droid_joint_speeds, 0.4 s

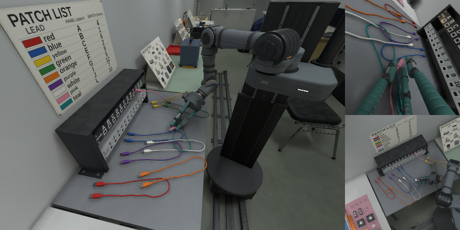R joints 13 104 87 107 -73 -71 94, 339 -350 27, 84 -26 -47, 45 -14 88, 29. Torso joints 823. Base. Camera 843 -49 576, -66 -41 -63, -52 86 -1

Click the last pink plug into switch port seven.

[0.03, -0.03, 0.04, -0.05, -0.02, 0.00, 0.02, 0.85, 0.000, 0.000, 0.000, 0.000]
